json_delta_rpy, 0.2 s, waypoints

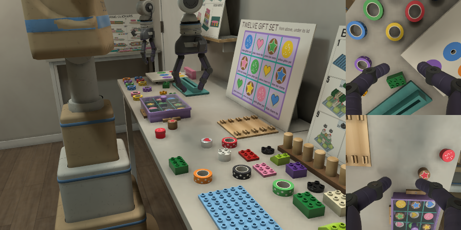R 314 -298 135, 0 0 -100, -100 -1 0, 33, tips 0 -25 146, 0 25 146. L 308 328 121, 0 0 -100, 66 75 0, 38, tips 0 27 146, 0 -27 147. Base. Camera 37 -1151 363, 23 92 -33, 96 -26 -5

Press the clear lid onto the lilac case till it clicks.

{"done": true}
